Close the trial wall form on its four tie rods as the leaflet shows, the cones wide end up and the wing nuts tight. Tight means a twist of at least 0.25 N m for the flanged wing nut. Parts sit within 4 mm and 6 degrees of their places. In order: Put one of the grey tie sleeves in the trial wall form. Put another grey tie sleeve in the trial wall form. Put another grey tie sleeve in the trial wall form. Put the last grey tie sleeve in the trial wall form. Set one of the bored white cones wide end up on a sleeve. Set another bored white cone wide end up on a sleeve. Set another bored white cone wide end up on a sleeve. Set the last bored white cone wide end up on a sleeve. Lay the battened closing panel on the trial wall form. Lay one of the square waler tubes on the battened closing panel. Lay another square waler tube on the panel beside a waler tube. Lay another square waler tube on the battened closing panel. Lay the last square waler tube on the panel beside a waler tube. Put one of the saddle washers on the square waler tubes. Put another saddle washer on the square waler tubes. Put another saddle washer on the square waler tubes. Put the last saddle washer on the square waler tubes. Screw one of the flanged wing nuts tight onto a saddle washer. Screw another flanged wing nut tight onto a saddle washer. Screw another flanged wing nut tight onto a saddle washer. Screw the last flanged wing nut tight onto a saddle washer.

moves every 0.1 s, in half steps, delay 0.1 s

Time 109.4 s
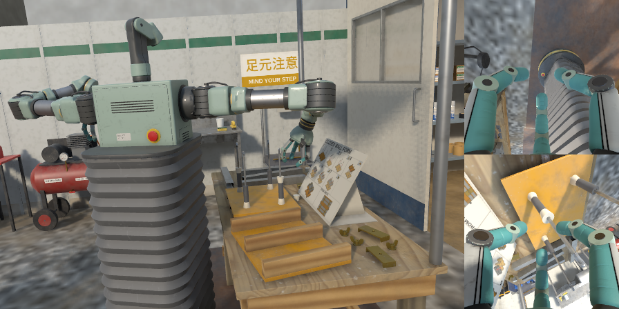C512 R554582602469592524428461557046t500469646i527515646m474516646e563517519 L336556657500600500572500569041t500528646i525486647m475486647e288513609

R498438501476502471500
R497438500478500474500
R497428500477500472500
R497426500480500475500
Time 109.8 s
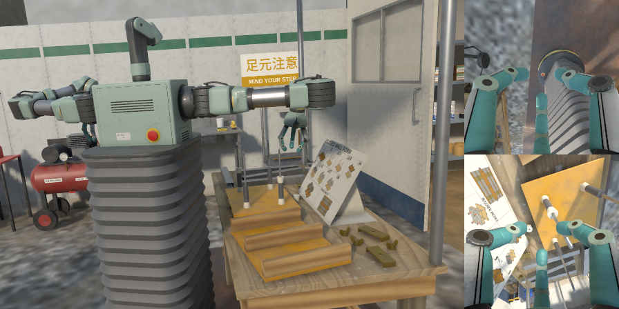C512 R555571603487599510423484561046t500469646i527515646m474516646e565516526 L336556657500600499572500569041t500528646i525486647m475486647e288513609

R494436499484500480500
R496456498
hold
hold
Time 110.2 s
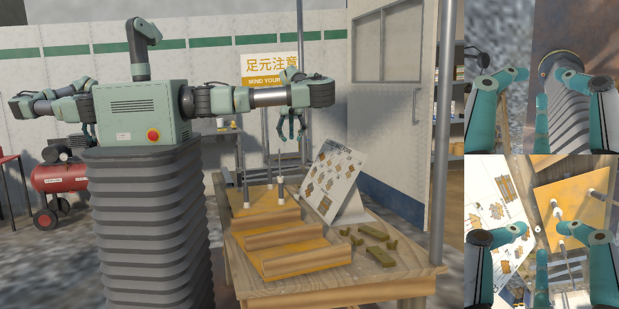C512 R555561603499600501422499562046t500469646i527515646m474516646e567515534 L336556657500600499572500569041t500528646i525486647m475486647e287513609

hold
hold
hold
hold
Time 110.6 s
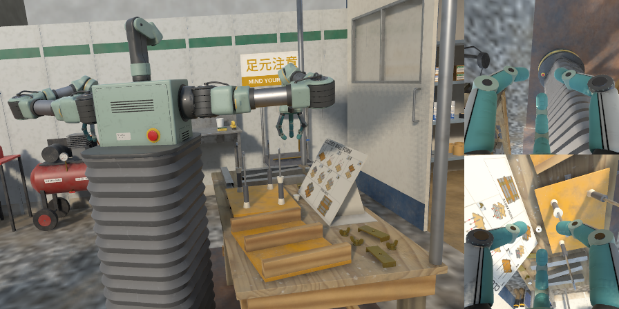C512 R555560602500600500422500562046t500469646i527515646m474516646e567515534 L336556657500600500572500569041t500528646i525486647m475486647e287513609

B505501502
R499498498 B513503504
B522505507
B531506510
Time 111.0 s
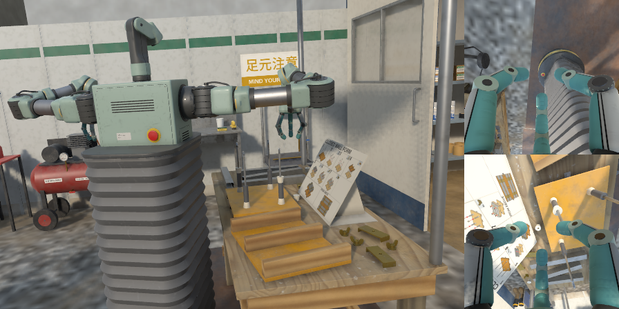C512 R554560605500600501421499562046t500469646i527515646m474516646e567515538 L335555658500600500571500570041t500528646i525486647m475486647e287513610

B540508514
B547510516
B552511518
B556512519
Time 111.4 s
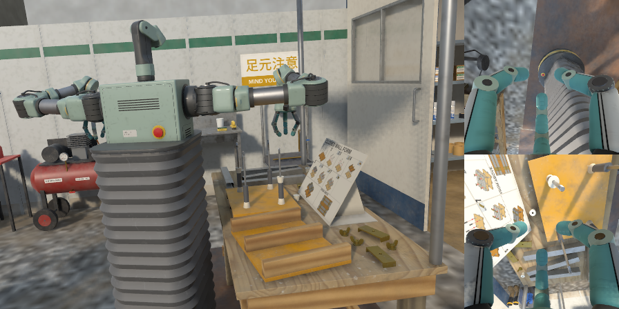C512 R552560629499600500419500558046t500469646i527515646m474516646e568515558 L331556673500600500569500573041t500528646i525486647m475486647e285513621

B559513520
B560513520
B559512520
B557512520
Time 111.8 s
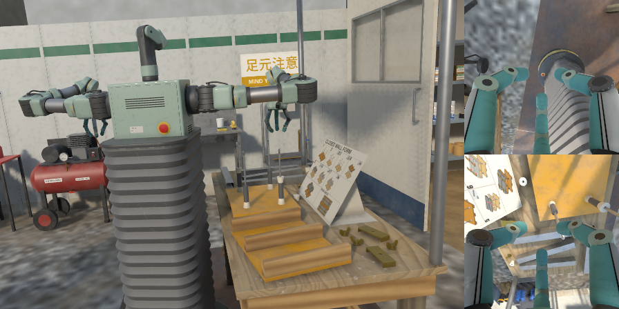C512 R546560661500600500416500554046t500469646i527515646m474516646e566515591 L323556693500600499564500576041t500528646i525486647m475486647e281513638

B553512518
B548511516
B542509514
B534507512
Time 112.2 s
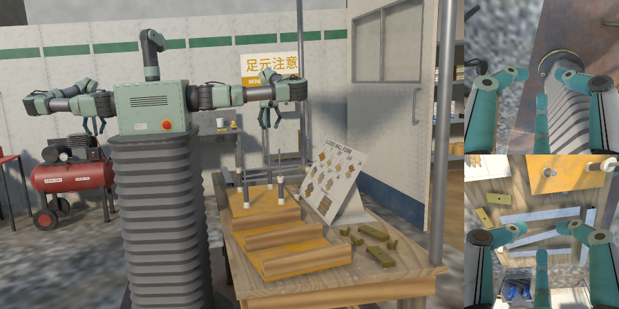C512 R540560689500600500413500549046t500469646i527515646m474516646e564515620 L316556710500600499561501580041t500528646i525486647m475486647e276513652

B526505509
B516503505
B508501502
B506500502
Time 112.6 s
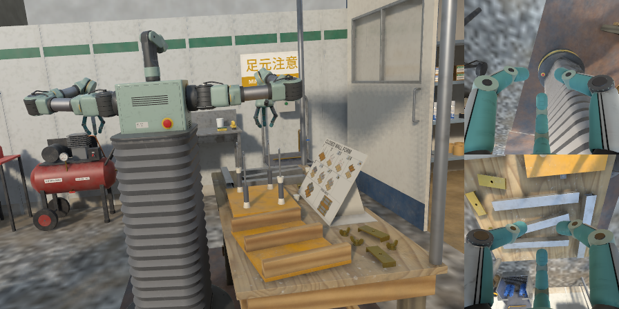C512 R537560701500600500412500547046t500469646i527515646m474516646e562515635 L312556717500600499559500581041t500528646i525486647m475486647e273513659

B511499504
B521499507
B531499509
B540499511
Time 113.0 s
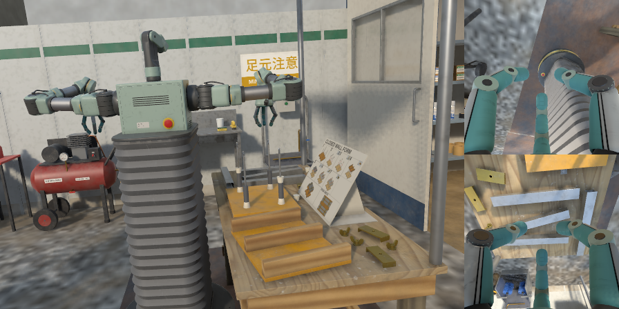C512 R537559706500600501411499546046t500469646i527515646m474516646e562515642 L312555719500600500558500582041t500528646i525486647m475486647e273513663

B546498513
B551498515
B555498517
B558498518
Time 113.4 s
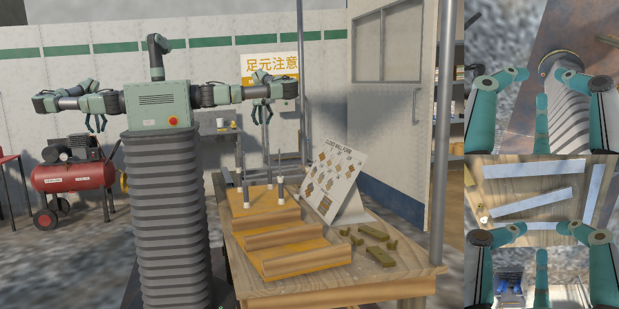C512 R534560733500600500410500543046t500469646i527515646m474516646e562515666 L309556736500600499554501584041t500528646i525486647m475486647e273513676

B559498518
B559498518
B557498517
B554498516
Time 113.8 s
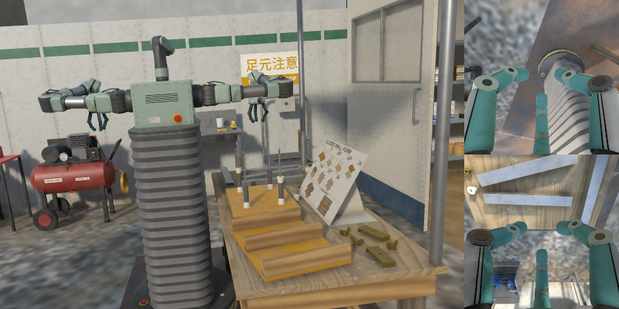C512 R530560762500600500408500538046t500469646i527515646m474516646e561515696 L305556754500600499550500587041t500528646i525486647m475486647e272513692

B549499515
B543499513
B536499511
B527498508
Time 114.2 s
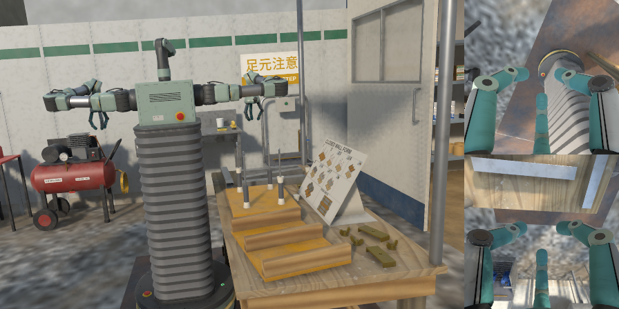C512 R525560786500600500406500534046t500469646i527515646m474516646e559515723 L301556770500600499546501589041t500528646i525486647m475486647e270513706

B518499506
B509499503
hold
hold
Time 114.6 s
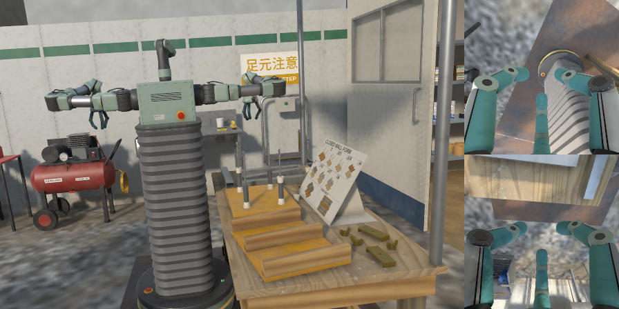C512 R524560794500600500406500533046t500469646i527515646m474516646e558515733 L299556774500600499545501589041t500528646i525486647m475486647e269513712

hold
hold
hold
E496500
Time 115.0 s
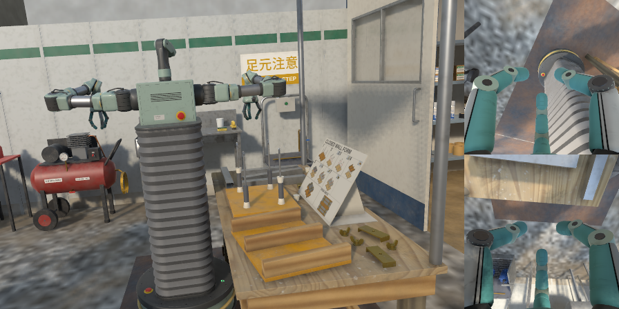C512 R524560794500600500406500533046t500469646i527515646m474516646e558515734 L299556773500600500545500589041t500528646i525486647m475486647e269513712

E478500
E448500
L500496494 E412500
R500496496 E383500
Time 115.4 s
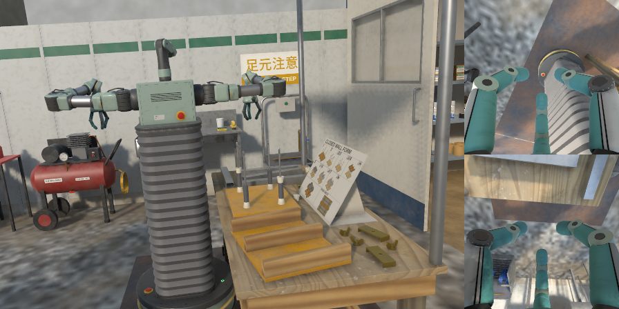C512 R524560794500600500406500533046t500469646i527515646m474516646e558515734 L299556774500600499545500589041t500528646i525486647m475486647e269513712

E365500
E363500
E377500
E405500
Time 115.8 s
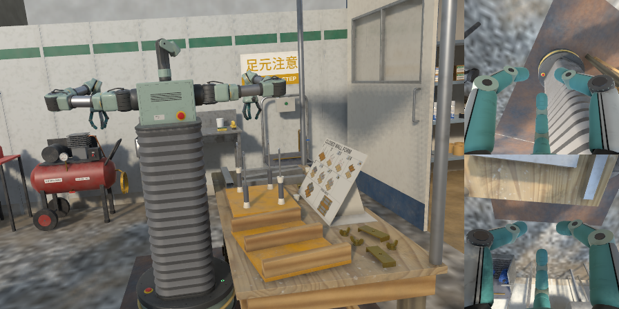C512 R524560794500600500406500533046t500469646i527515646m474516646e558515734 L299556774500600500545500589041t500528646i525486647m475486647e269513712

E442500
hold
hold
hold
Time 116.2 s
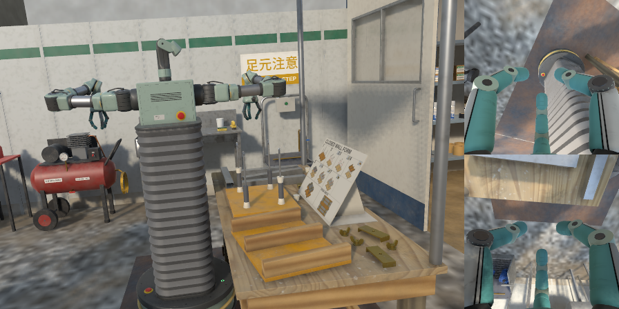C512 R524560794500600500406500533046t500469646i527515646m474516646e558515734 L299556774500600500545500589041t500528646i525486647m475486647e269513712

hold
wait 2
R513504492
R530514486
R558534475500496500500
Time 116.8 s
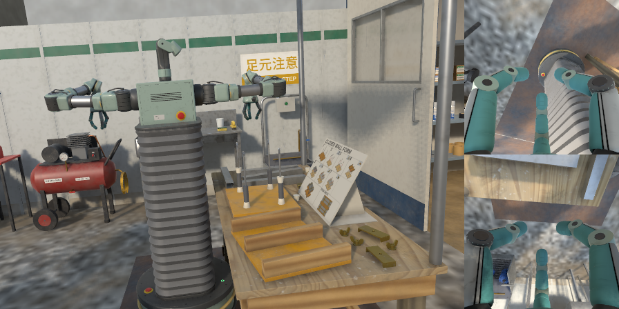C512 R524560794500600500406500533046t500469646i527515646m474516646e558515734 L299556774500600499545500589041t500528646i525486647m475486647e269513712

R582550465500492500500
R592558460500490500500
R587556463500490500500
R574550467501490498500
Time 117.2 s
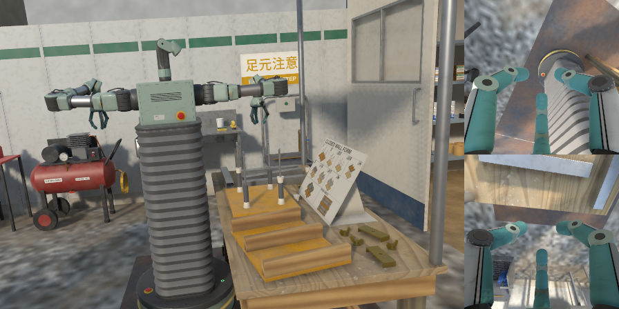C512 R536568789499600500404499529046t500469646i527515646m474516646e559515724 L299556774500600500545500589041t500528646i525486647m475486647e269513712

R563544472501490498500
R561544473501490498500
R561544473500490500500
R558542475500490500500
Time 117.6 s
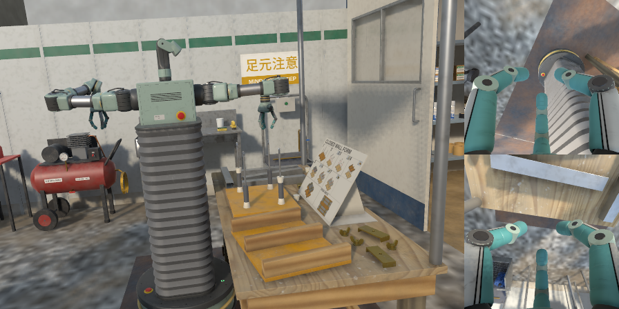C512 R547575785500600500403500524046t500469646i527515646m474516646e559514716 L299556774500600499545500589041t500528646i525486647m475486647e269513712

R556538476500490500500e500506475
R551536478500492500500
R551538478501490498500
R563548474501488498500
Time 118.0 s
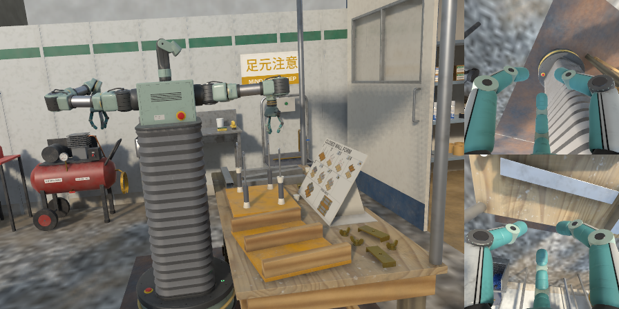C512 R555582781499600499402499519046t500469646i527515646m474516646e559514712 L299556774500600500545500589041t500528646i525486647m475486647e269513712

R578562466501484498500
R595576459500482500500
R604586456502480501500
R613596454502478501500
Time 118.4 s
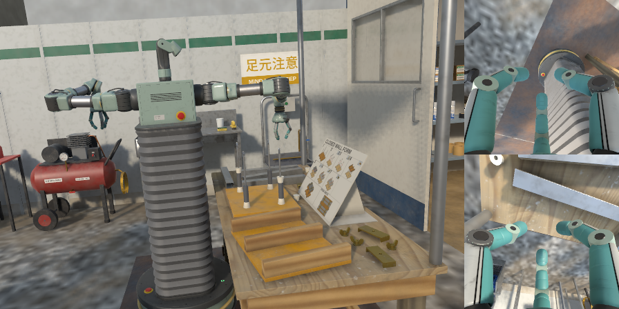C512 R567592777499600499401500511046t500469646i527515646m474516646e559514710 L299556774500600500545500589041t500528646i525486647m475486647e269513712

R618604452501476498500e502524520 Le499498502
R618612452501476498500e501532538
R614614452501478498500
R597608458501482498500
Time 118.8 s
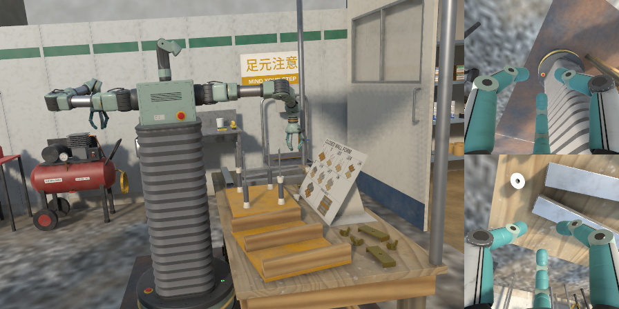C512 R585609770499600499400499498046t500469646i527515646m474516646e559517712 L299556774500600500545500589041t500528646i525486647m475486647e269513712

R583598463501486498500
R565584473501488496500
R548568480
R531550487
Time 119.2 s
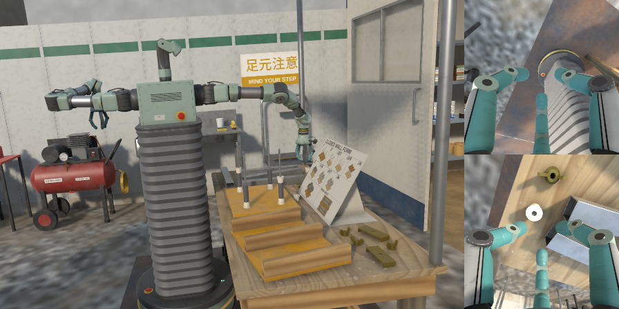C512 R598625765498600500401498490046t500469646i527515646m474516646e559522724 L299556774500600500545500589041t500528646i525486647m475486647e269513712

R519528492501498496500
hold
hold
R499498497
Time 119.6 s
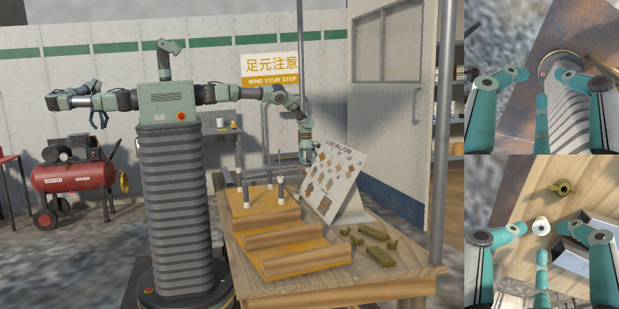C512 R601630764500600500401500489046t500469646i527515646m474516646e558524733 L299556774500600499545500589041t500528646i525486647m475486647e269513712

hold
hold
R498512499
R498526499
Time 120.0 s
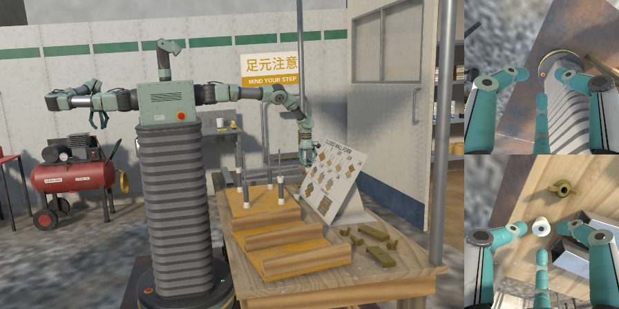C512 R601630763500600500401500489046t500469646i527515646m474516646e558524734 L299556774500600500545500589041t500528646i525486647m475486647e269513712

R499540497e487532548
R501542498t500504500i497499500m503498500e486538544
R499532497500500500500i497498500e490534530
Rt500505500i497498500m504497500e495522517
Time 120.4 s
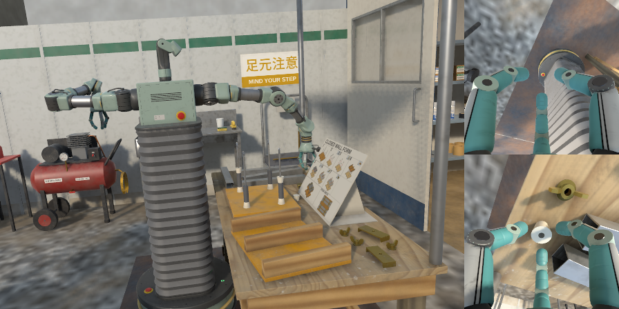C512 R601636764500600500401500489043t500471646i526515646m475515646e556527740 L299556774500600499545500589041t500528646i525486647m475486647e269513712

Rt500505500i497498500m504498500
Rt500504500i497498500m504498500
R499498497t500504500i497498500m504498500
Rt500504500i497498500m504497500
